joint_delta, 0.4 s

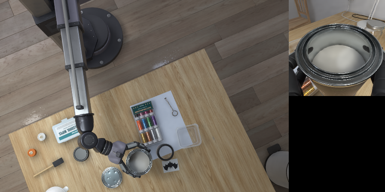R joints 104 152 175 66 -60 12, 14 -949 899, 65 -67 -36, -72 -70 1, 94, tips 18 -52 147, 18 58 148, -18 60 147, -18 -55 147. Torso joints 658. Camera 75 -877 2164, 5 14 -99, 91 -41 -1

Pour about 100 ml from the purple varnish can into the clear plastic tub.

R500500500501500500485t500526499i500459499m500453497r500546493 T547
